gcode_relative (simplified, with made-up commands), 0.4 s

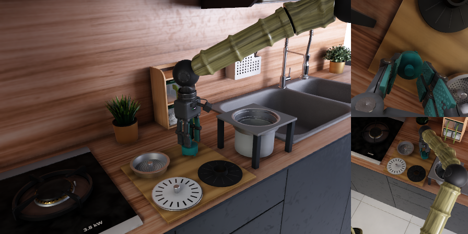R 918 -190 67, 0 0 -100, 0 100 0, 42. Camera 370 449 507, 63 -67 -39, -74 -67 -6

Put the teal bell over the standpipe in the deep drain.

G91 G1 X-0.6 Y0.0 Z-2.7
